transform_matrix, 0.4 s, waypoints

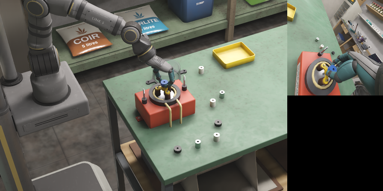R 401 -288 131, 0 1 -100, 65 -76 -1, 14, tips 20 26 103, 21 55 105, 3 51 104. Base. Camera -145 -1448 1173, 28 70 -65, 91 -41 -5
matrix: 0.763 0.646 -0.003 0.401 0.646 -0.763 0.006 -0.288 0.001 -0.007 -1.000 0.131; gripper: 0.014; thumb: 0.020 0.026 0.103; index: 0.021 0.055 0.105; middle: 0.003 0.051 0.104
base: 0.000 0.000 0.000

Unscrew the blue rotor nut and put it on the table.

matrix: 0.455 0.891 -0.004 0.403 0.891 -0.455 0.000 -0.288 -0.002 -0.004 -1.000 0.132; gripper: 0.000; thumb: 0.011 0.049 0.094; index: 0.017 0.039 0.100; middle: 0.004 0.041 0.100
